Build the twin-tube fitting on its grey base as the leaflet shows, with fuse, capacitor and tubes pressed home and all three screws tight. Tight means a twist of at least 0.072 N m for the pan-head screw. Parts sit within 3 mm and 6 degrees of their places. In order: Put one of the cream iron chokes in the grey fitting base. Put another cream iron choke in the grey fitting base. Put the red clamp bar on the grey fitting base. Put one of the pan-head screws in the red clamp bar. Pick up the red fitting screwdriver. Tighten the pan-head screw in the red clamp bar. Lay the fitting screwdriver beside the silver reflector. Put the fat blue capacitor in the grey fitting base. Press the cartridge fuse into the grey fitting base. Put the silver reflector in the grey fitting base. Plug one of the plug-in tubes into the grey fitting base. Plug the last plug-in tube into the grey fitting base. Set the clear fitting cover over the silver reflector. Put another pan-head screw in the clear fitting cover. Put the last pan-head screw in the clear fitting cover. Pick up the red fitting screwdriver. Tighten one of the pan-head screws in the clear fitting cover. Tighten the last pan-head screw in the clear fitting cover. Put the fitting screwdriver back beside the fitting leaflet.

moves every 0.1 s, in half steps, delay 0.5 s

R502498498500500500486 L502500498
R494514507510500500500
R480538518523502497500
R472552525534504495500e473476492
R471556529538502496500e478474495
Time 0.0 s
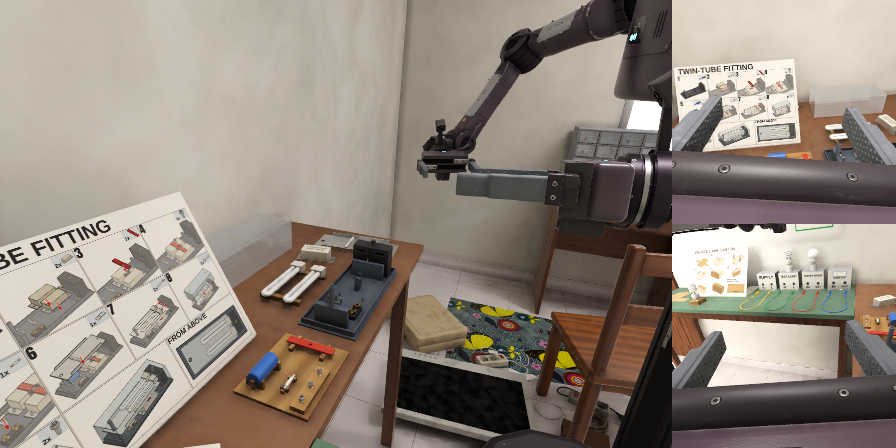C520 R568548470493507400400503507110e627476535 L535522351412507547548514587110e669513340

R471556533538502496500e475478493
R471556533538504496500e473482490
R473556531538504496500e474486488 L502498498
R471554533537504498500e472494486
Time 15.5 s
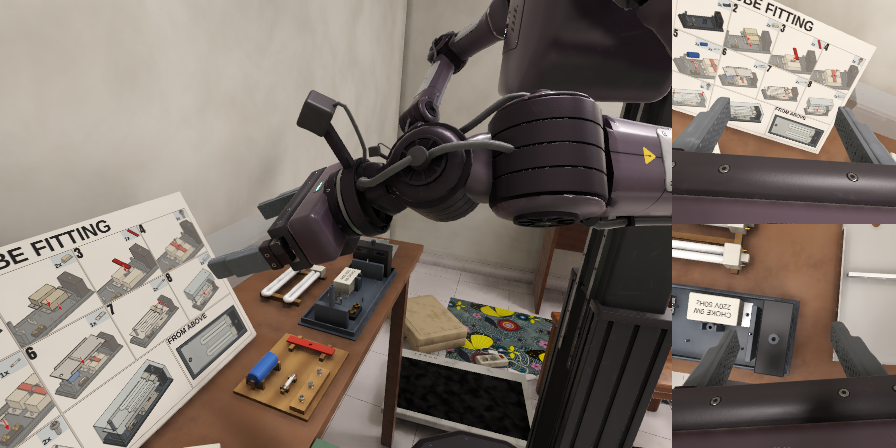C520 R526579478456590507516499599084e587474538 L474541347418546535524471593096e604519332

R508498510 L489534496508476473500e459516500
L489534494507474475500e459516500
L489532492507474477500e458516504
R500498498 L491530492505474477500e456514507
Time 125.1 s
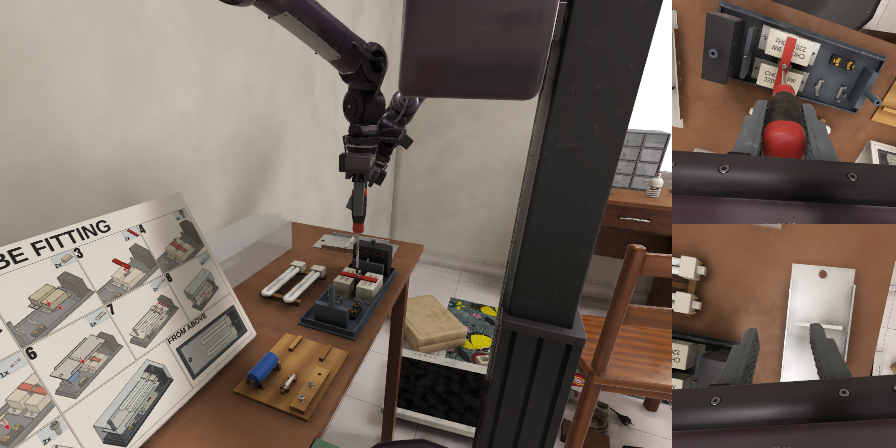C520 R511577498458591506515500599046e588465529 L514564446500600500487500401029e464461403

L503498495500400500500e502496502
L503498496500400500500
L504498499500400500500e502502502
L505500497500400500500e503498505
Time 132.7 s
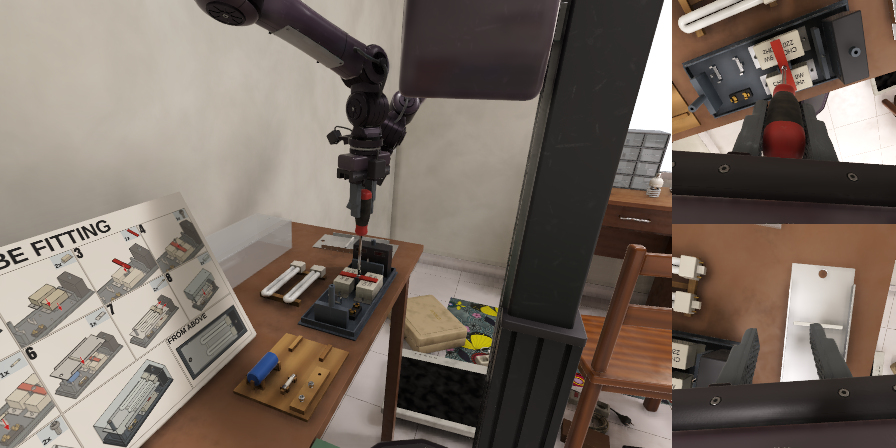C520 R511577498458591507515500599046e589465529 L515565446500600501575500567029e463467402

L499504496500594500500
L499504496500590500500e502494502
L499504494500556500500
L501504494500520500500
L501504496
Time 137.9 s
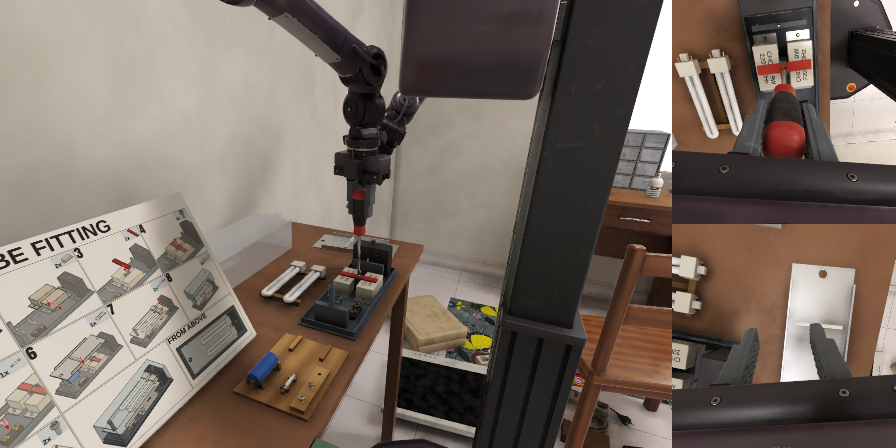C520 R511577498458591507515500599046e588465529 L514566446501600500581499442029e464460404

L500504498500560500500
hold
hold
hold
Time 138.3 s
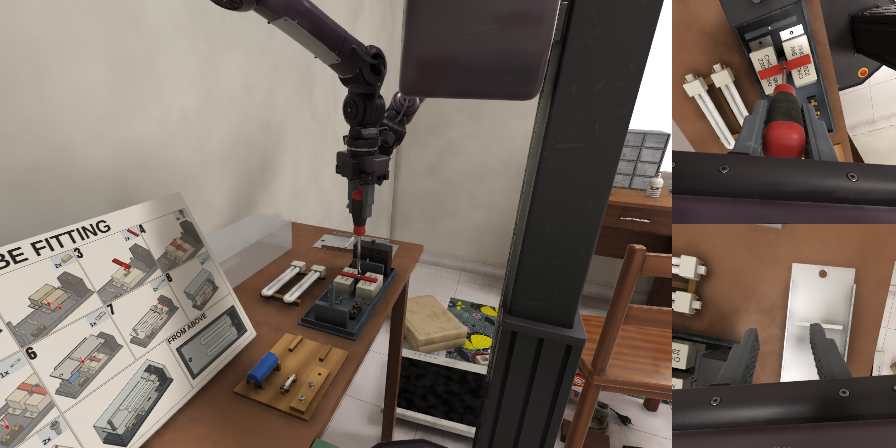C520 R511577498458591507515500599046e588465529 L514566446501600500561500421029e464462403

R486482481497488493503 L501502496500492500500
R471466465497476485500 L501500496500482500500
R463460462495470483500 L501490496500484500500
R463460462495470483500 L499480496502492500500
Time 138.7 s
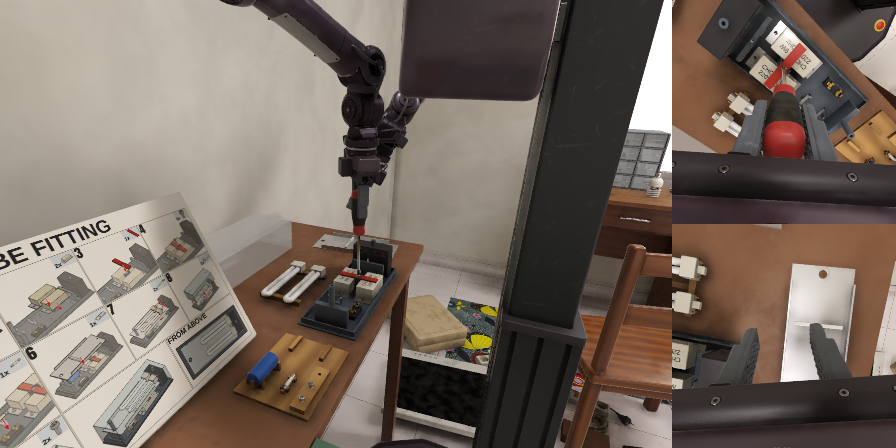C520 R511577498458591507515500599046e589465529 L514566446501600500523500403029e464460404

R465458462495468483500 L493466494507496497500
R467458460493468484500e427490507 L485460493513498495500
R465458460491470484500 L477468493522500490500e453490431
R465458460491470486500 L473480492529502488500e447502409
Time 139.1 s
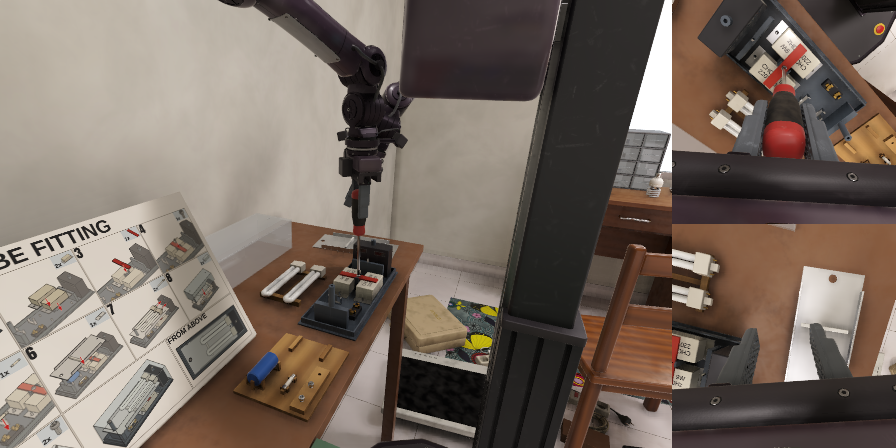C520 R506572494464593500503501600046e583465531 L514565446501600500530500405029e464460403

R465458460490468488500 L469486491533500487500
R465458460488468487500 L469488491533500487500
R465458460486468489500 L471490492532500486500
R465458462486468491500 L471490492532500486500
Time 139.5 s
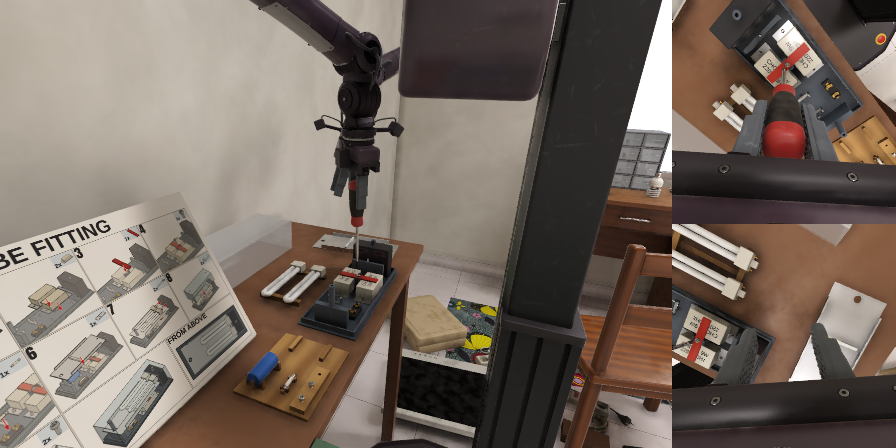C520 R499565487475596490483506598049e572464532 L512559446503600505533504406029e460457398

R467456462486470491500 L471488492533502487500
R467456460485470493500 L469488491533500489500
R465456460483470494500 L469490491533500489500
R465458462483470494500 L469490491533500487500
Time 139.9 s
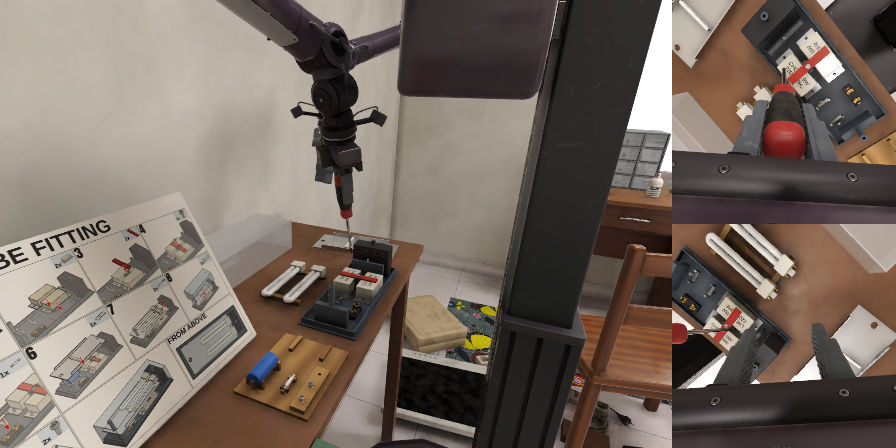C520 R490554478491597476458518589049e553461532 L504556444514594531534525409029e448459369

R465458462483470494500 L467488491533500487500
R465456462480472496500 L467488491533500489500
R467458460478472495500e440478465 L469490491533500489500e520512443
R470462459478474495500e437468458 L469488491533500487500e507492477
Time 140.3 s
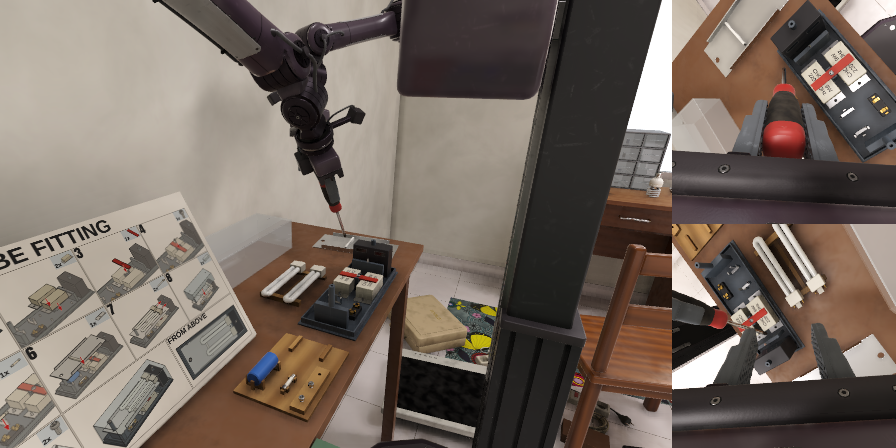C520 R482545470504593464440531574049e541458528 L497553443523581553537543418029e447464345

R475474456482478498500e445478460 L467486491533500487500e496476501
R480488457485484501500 L467486491533500489500e496490507
R492498472492492500500 L467486491533500489500e502514498
L470486490533500489500e508532493
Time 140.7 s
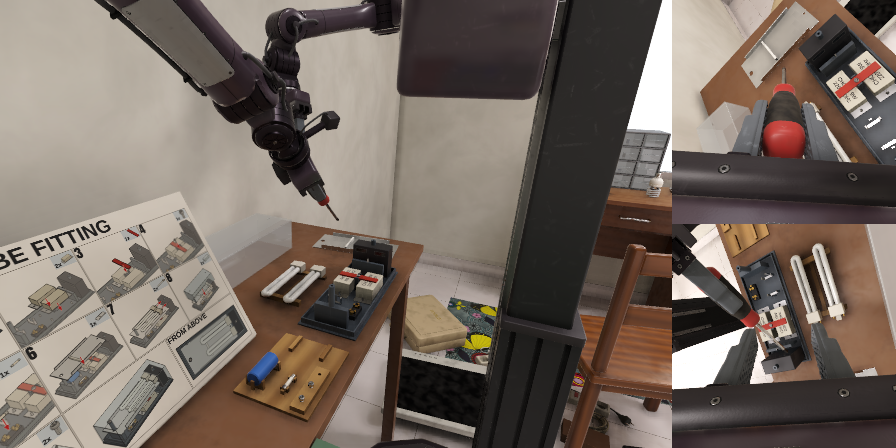C520 R474535461517587453427543553049e527454522 L489551441530563572542559431029e452468328

L470486490533500487500
R504498501500500500500 L468486489533500487500
L466486487533500489500
L470486488531500488500
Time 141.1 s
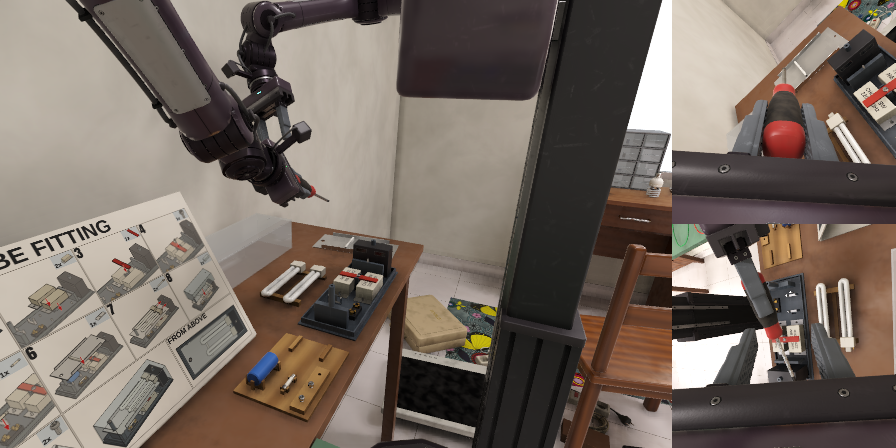C520 R468531452526580446421550536049e519452515 L481549439536540585548570447029e452466327

L483492492518500493500
hold
L502498502502498500500
hold
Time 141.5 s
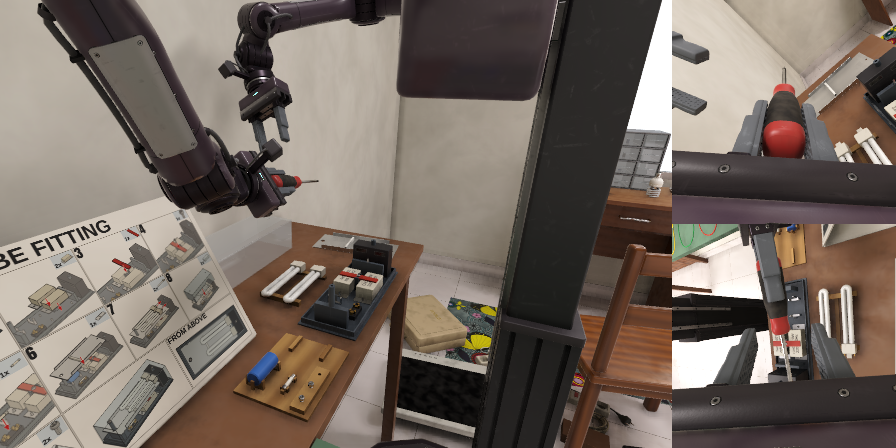C520 R468531452526580446421550535049e519452515 L473546437539513591556576465029e454476325

hold
hold
hold
L504498501
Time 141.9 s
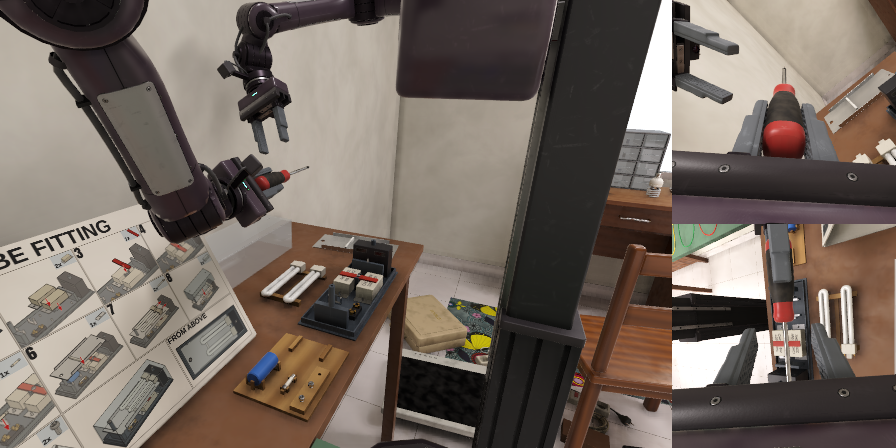C520 R468531452526580446421550535049e519452515 L470544435539501592559577474029e456480325

L504498503
hold
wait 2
R511520486502498502500
R519544469501498504500
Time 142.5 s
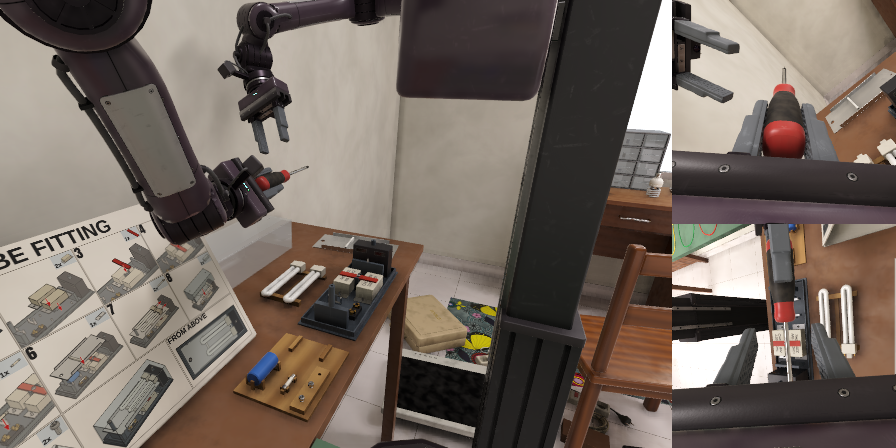C520 R468531452526580446421550535049e519452515 L470544436539501592559577475029e456480325

R522552464501498504500
R520548465503500505500
R516544471501500504500
R515534477
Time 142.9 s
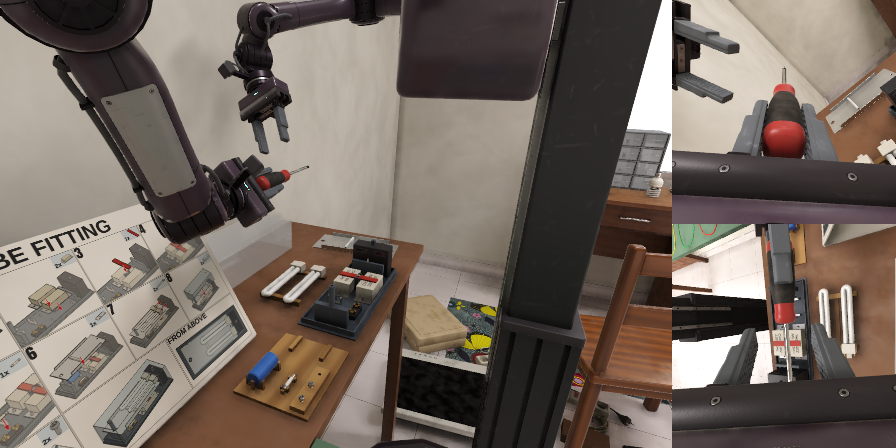C520 R469533451526580446420549535049e519453515 L470544436539501592559577474029e456480325

R511518488
R505506497
hold
R504498501500500500468
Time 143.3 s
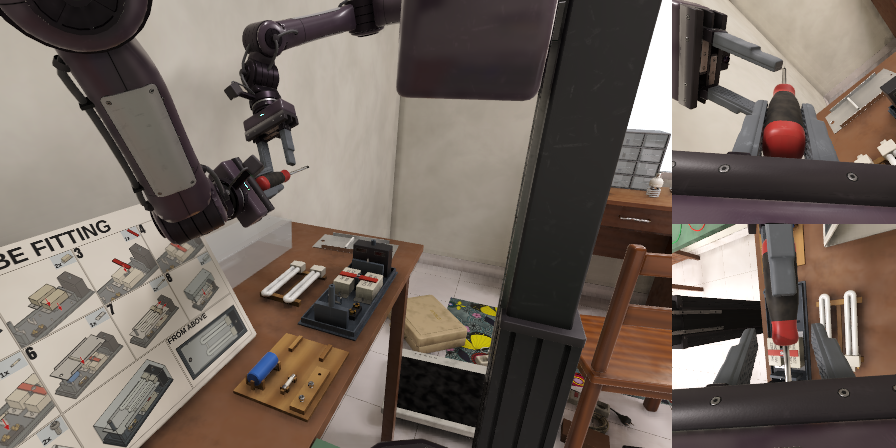C520 R472544443524582447419547535049e518460515 L470544436539501592559577474029e456480325

hold
hold
hold
hold
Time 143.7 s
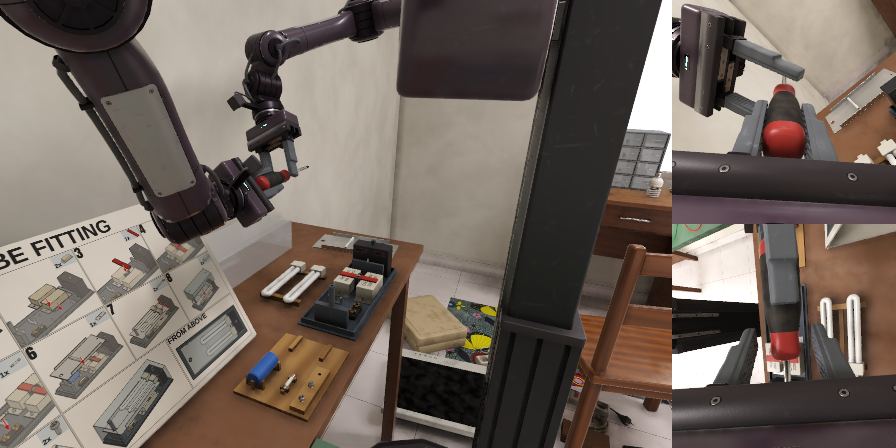C520 R473546441524582447419546535049e518461514 L470544436539501592559577475029e456480325

R502498498
hold
hold
L504498501500500500521
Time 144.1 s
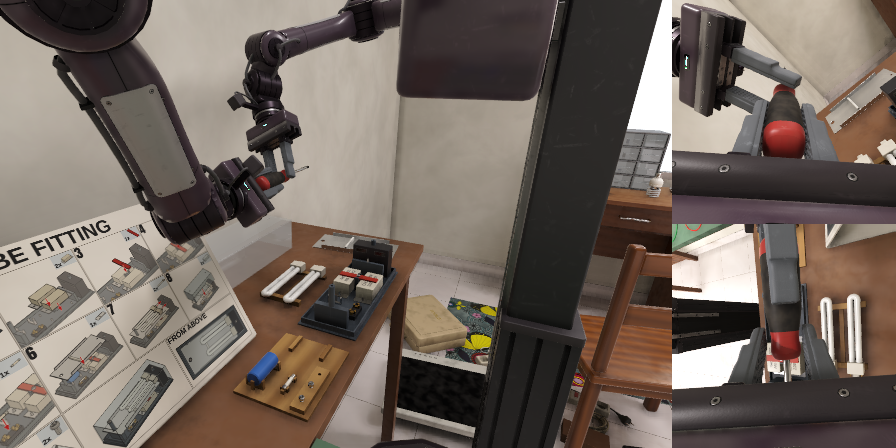C520 R473546442524582447419547535027e518461514 L470544436539501592559577474029e456480325

hold
hold
hold
hold
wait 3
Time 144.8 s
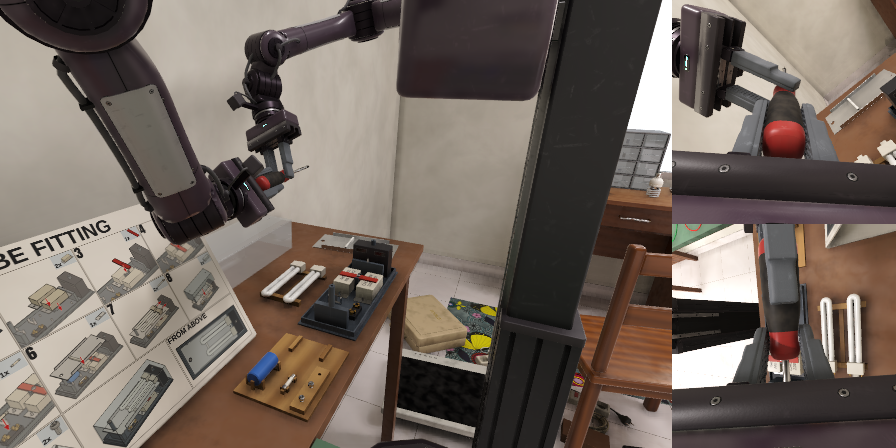C520 R473546441524582447419547535027e517461514 L470544436539501592559577475035e456480325

L492500472
L477498442
L471498422
R504502503502502500500 L472498419498500500500
R506514530508510500500 L482504441491500492500
R508528561516520501500 L496510469483498482489
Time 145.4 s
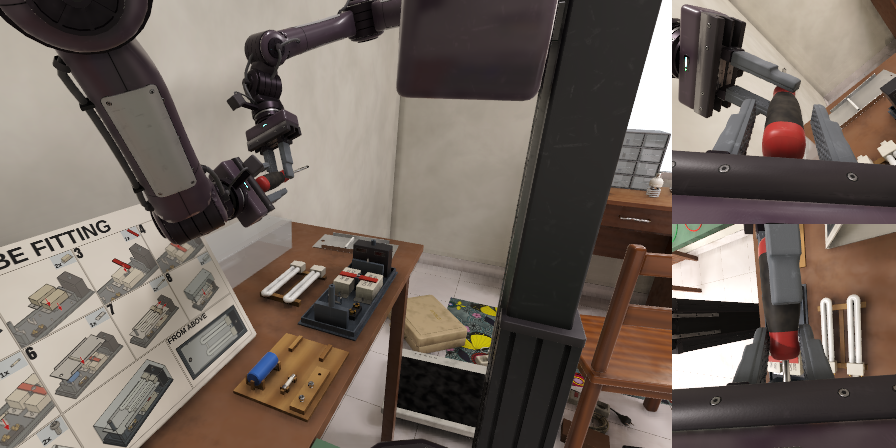C520 R473546441524582447419547535027e517461514 L470544436539501592559577475050e456480325

R507536581520526502500 L507514485476498477500
R508538588520528502500 L508514489474496476500
R508538588520530502500 L506514489475494474500e512490480
R507538585520530502500 L507514487475494474500e517496477
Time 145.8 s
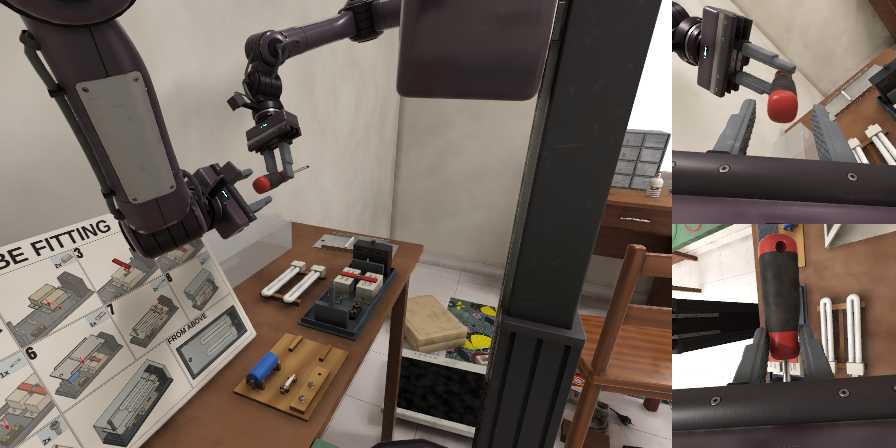C520 R473547442523582448419546537027e519462515 L463545419538502592560576474050e460475315

R505538583520530504500 L509514486473492474500e514492481
R507538585519532506500 L507516485473492474500e514494481
R507538585517532506500 L507514487474492476500e514496482
R507538585515532507500 L508514489474490476500
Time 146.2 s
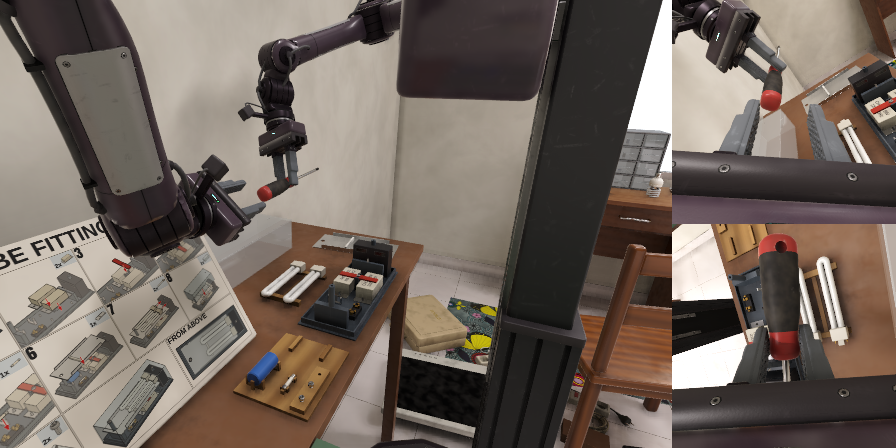C520 R475555460513589457429538558027e528462522 L463548415537511592573558463039e462472310

R506538587514532509500 L508514489477488475500
R508538588514532509500 L507516487477486475500e513500486
R507536585514532509500 L507516487474486476500e515502485
R507536583512534511500 L507516485476486477500e511496488
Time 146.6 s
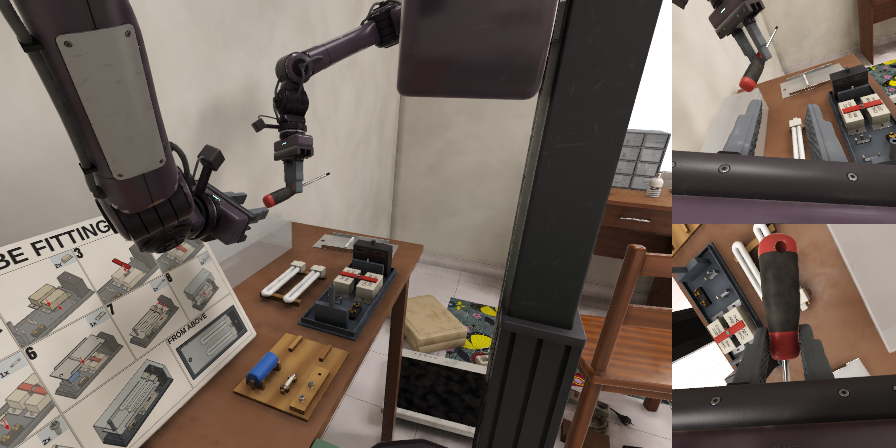C520 R475564479501595469444527579027e537464527 L464552412535523591585534459039e466471305

R505536585510534512500 L507514485476486477500
R507538585510532512500 L507514487476484477500
R507538583509532514500 L506514489478482477500
R506540581509532516500 L507516487478482477500
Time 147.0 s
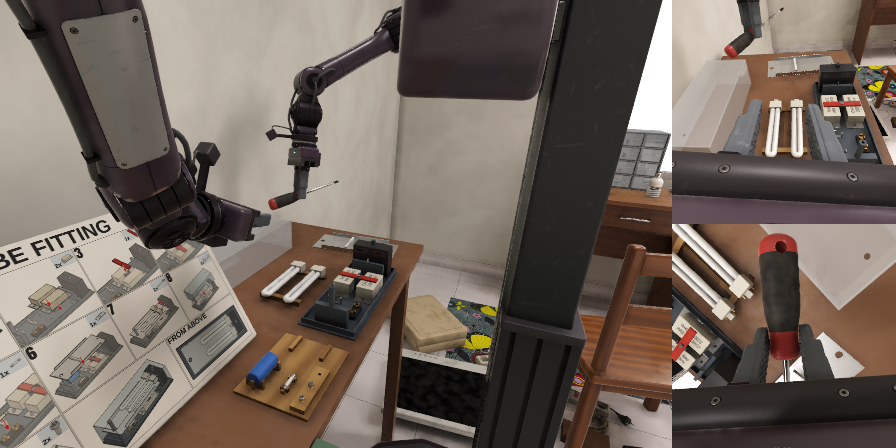C520 R477573498489597481464515592027e547467530 L466555409532533589593509463039e469470302

R504546578509532516500 L509516486478480477500
R505552573507532516500e505526495 L507516485478480479500
R505560564505532517500e493530492 L507516485478480479500
R503564554504530519500e492540488 L505516485478478479500
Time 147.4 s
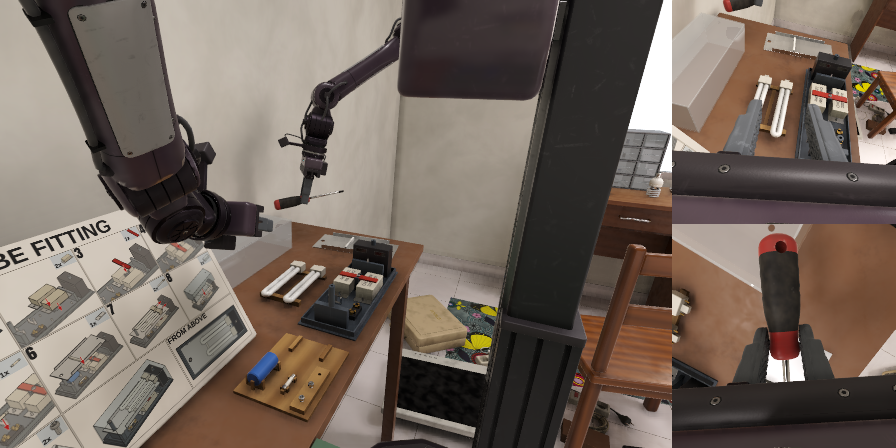C520 R478581515479597491485506599027e553469531 L467558406529543586596489473039e471469300

R501562535503522515500 L505514485480476479500
R502552519502514509500 L507514485480476479500
R501528504501506504500 L507516485481476482500
R500508498 L507514485481476482500
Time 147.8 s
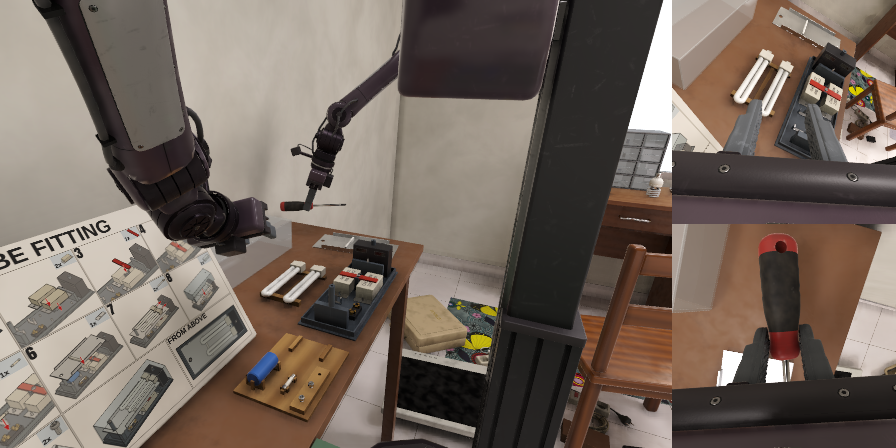C520 R479593534466594505513500599027e557476530 L468562403524554581594467494039e473468298

L507514485481474482500
L507514485481474482500
L507514485481472482500
L505514487483472484500
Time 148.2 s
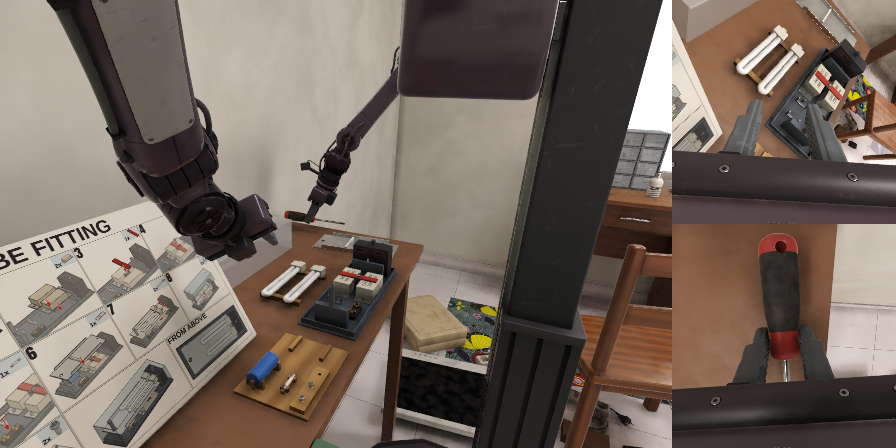C520 R479606542459590512528500596027e554484527 L469566400519563575586453517039e475468297

L507516485485472485500
L507516485485470485500
L505514485484470487500
L507514485484470487500
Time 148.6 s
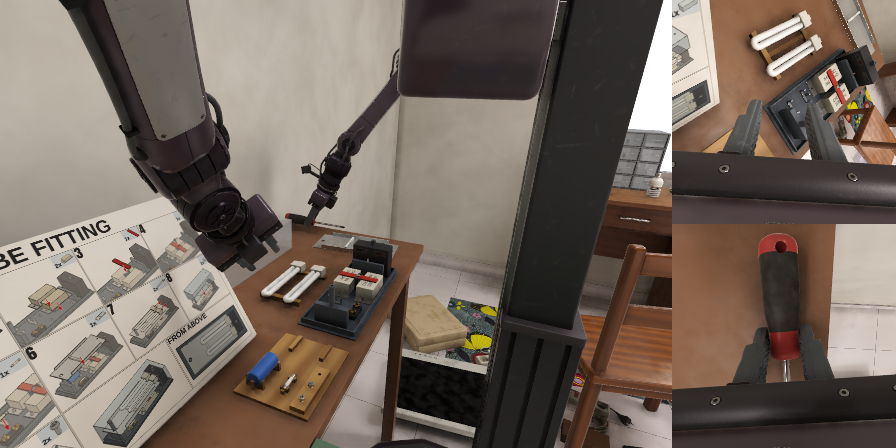C520 R479607542458590512528500596027e554484527 L470570397514571569573446541039e476468296

L507514485484470487500
L505514485486468487500
L505514485486468489500
L507514485486468489500e491502506
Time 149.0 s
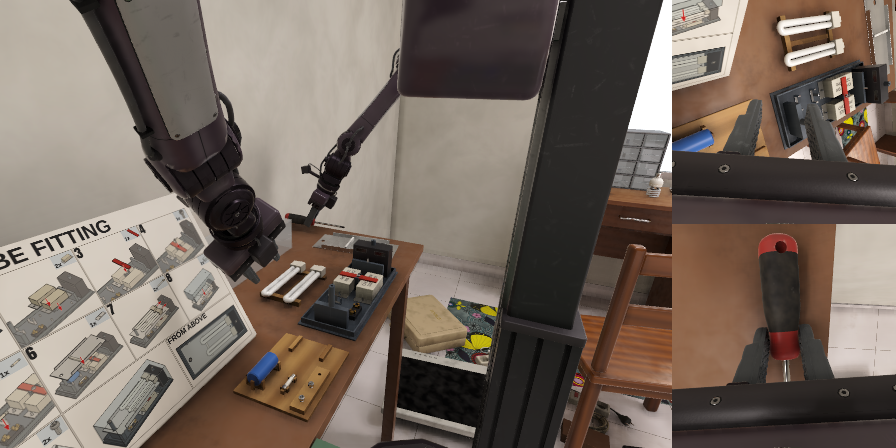C520 R479607542458590512528500596027e554484527 L471573394508578562554444563039e476468295

L507512485488466489500e490502508
L505512485488466491500
L506514483489466492500
L507514485489466494500
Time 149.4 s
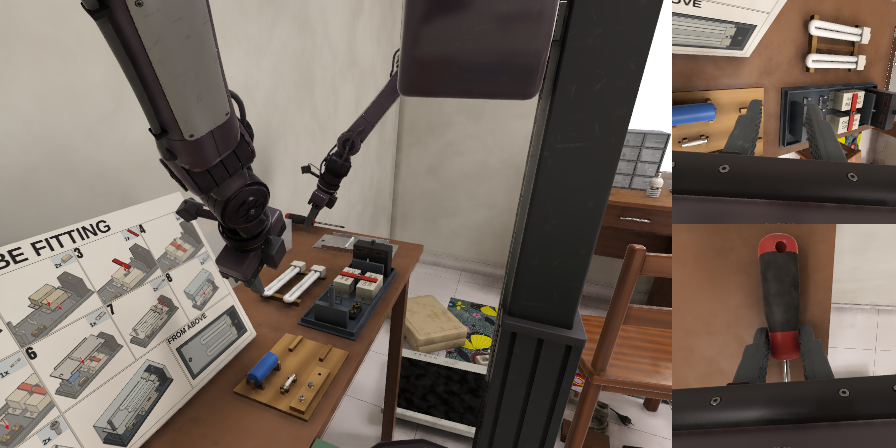C520 R479607542458590512528500596027e554484527 L472577391502584554531448580039e476469296

L507514485489466494500
L505514485491464494500
L506514483491464494500
L508514483491464496500
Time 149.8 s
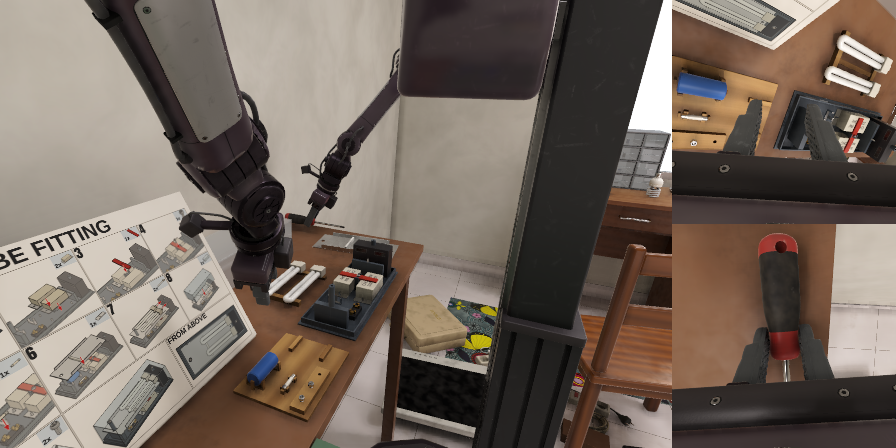C520 R479607542458590512528500596027e554484527 L473580388496589545505455589039e475470297

L505514485492464498500
L505514485494464499500
L505512485494464499500
L505512485494464499500e487512516
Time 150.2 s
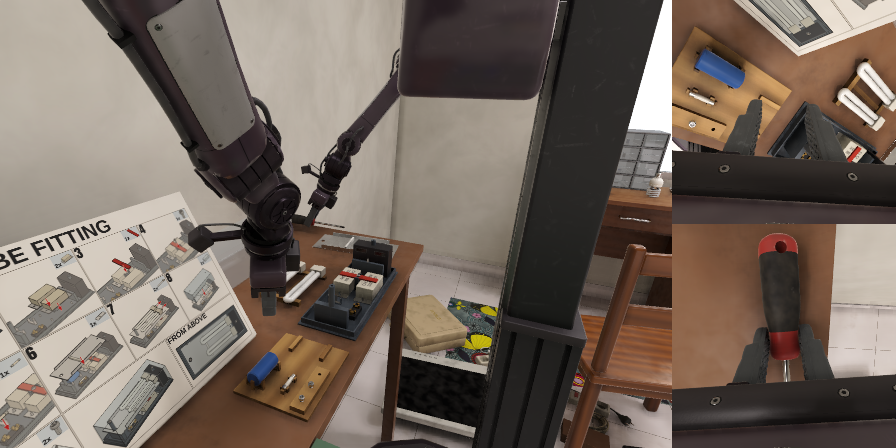C520 R479607542458590512528500596027e554484527 L474583385489592536478462590039e474472298

L506514483494464499500
L505514485494464501500
L505514485496462501500
L505514485497462504500
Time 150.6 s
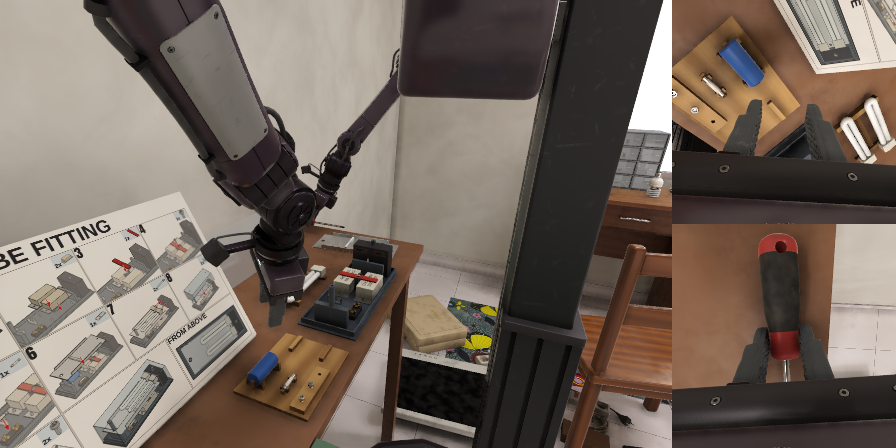C520 R479607542458590512528500596027e554484527 L475586382482595527453468582039e473475300

L505514485497464504500
L505516485497466504500
L501522486497468505500
L501526488499474506500
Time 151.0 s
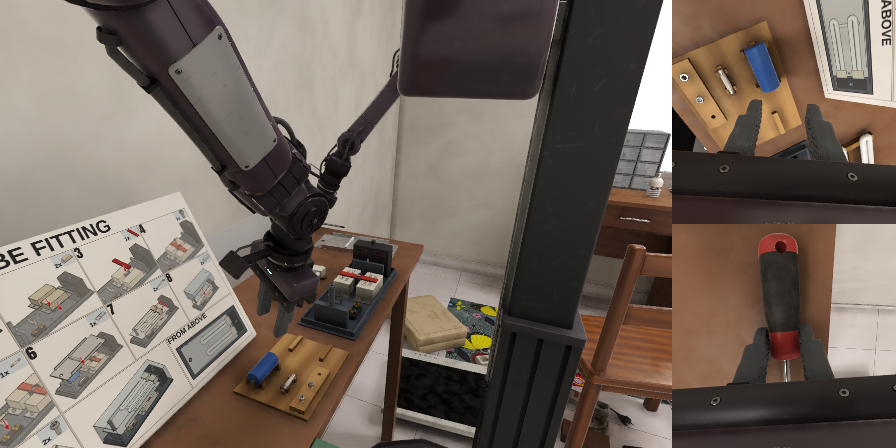C520 R479607542458590512528500596027e554484527 L476589379477596517432471567039e471479303

L500516490500486502500
L501504494500496500500
hold
hold
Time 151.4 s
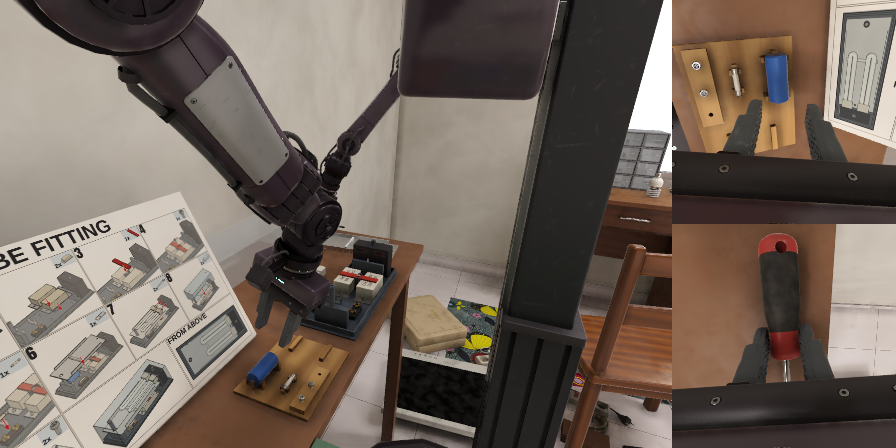C520 R479607542458590512528500596027e554484527 L476592376471595509418471549039e471483305

hold
hold
hold
L500500498
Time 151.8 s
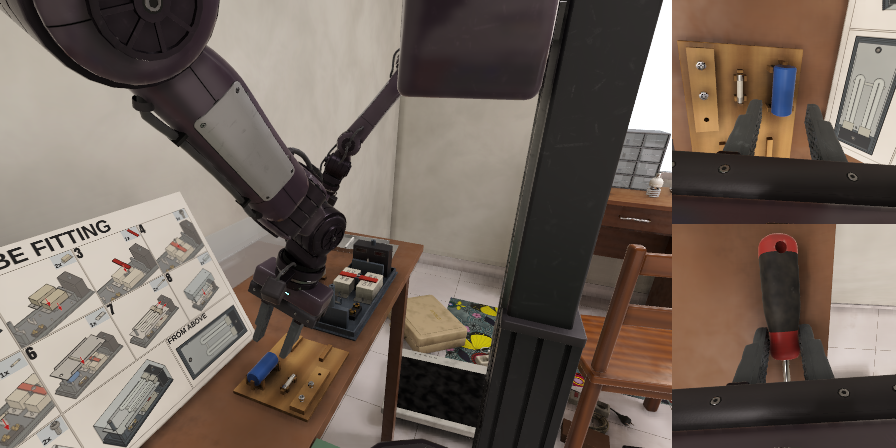C520 R479607542458590512528500596027e554484527 L476596374468595504413469538039e471486307

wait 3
R500508498501500504500
R500516498503500507500
R500518498501500504500
R500514498
R500506498 L501500496
hold
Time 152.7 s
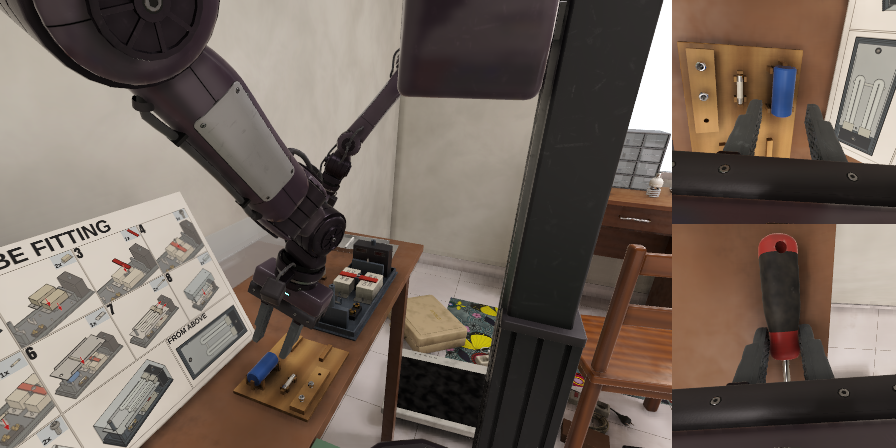C520 R479607542458590512528500596027e554484527 L476596374468595504413469538039e471486307

R502498498
hold
hold
R502500498
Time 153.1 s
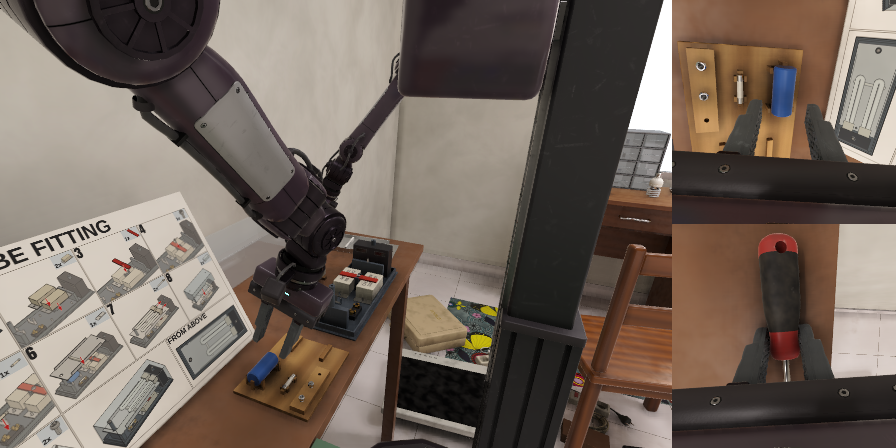C520 R479611542456589513528500596027e553487525 L476596374468595504413469538039e471486307

hold
R500502498
hold
hold
R502502498500500500517
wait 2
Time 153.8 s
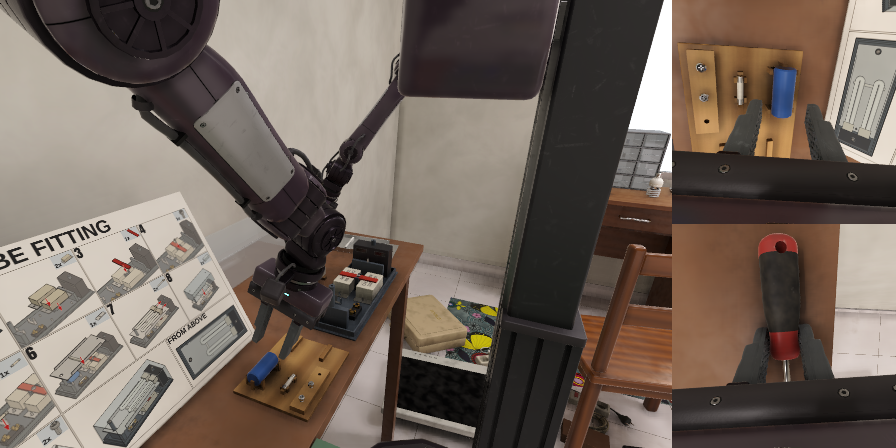C520 R479611542455589513528500596027e553487525 L476596374468595504413469538039e471486306

hold
hold
hold
hold
hold
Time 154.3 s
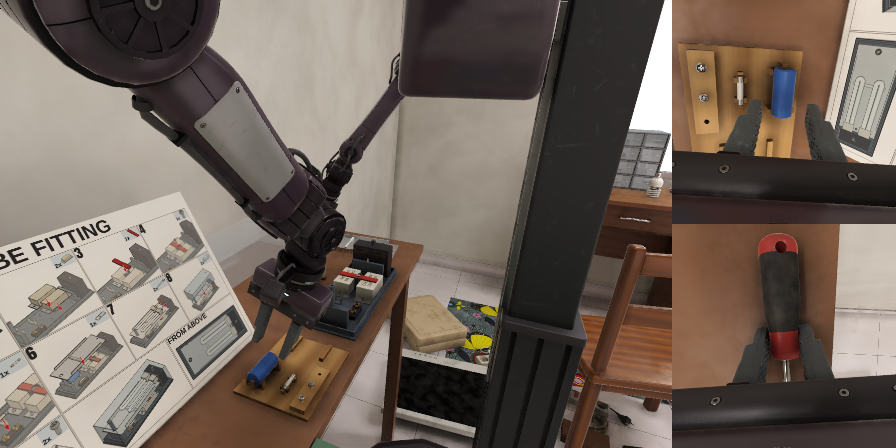C520 R479611542456589514528499596034e553487525 L476596374468595504413469538039e471486307

R515476479 L496516499
R532450464498498500500 L490534498
R549436453500496498500 L490540498e489518522
R555436434500494498500 L490538500e489518524
R556442426500492498500 L490532500
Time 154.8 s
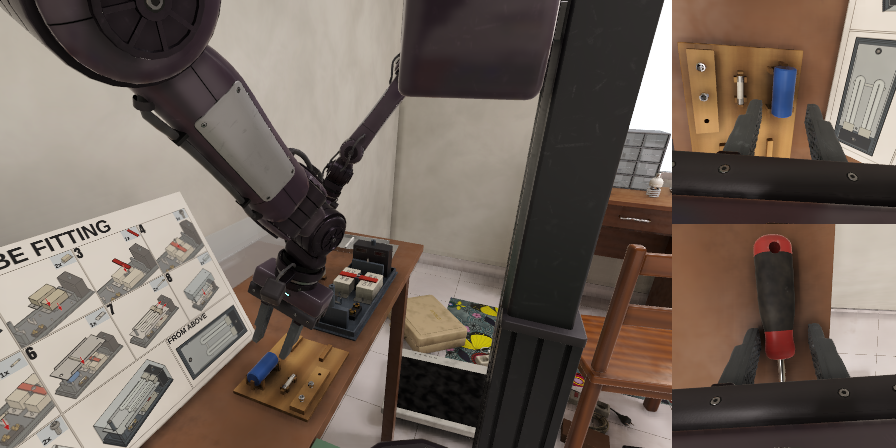C520 R479611543456589514528499596043e553487525 L476596374468595504413469538039e471486307

R553444421498492498500 L494526499500500500476
R554446419498494498500 L496514499
R554448419500494498500
R553448421500492500500
